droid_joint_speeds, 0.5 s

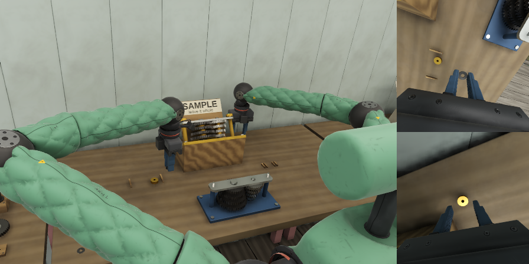R joints 101 30 -103 72 -79 86 -134, 960 -179 53, 0 0 -100, -9 -100 0, 47. L joints 124 52 -115 118 108 -82 -24, 667 235 135, 1 0 -100, -100 -9 -1, 21. Torso joints 487. Base. Camera -244 484 768, 83 -32 -47, -33 -94 6

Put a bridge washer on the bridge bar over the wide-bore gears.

[0.00, 0.00, 0.00, 0.00, 0.00, 0.00, 0.00, 0.57, 0.05, -0.19, 0.10, 0.26, 0.11, 0.09, 0.30, 1.00, -0.002, 0.000, 0.000, 0.000]
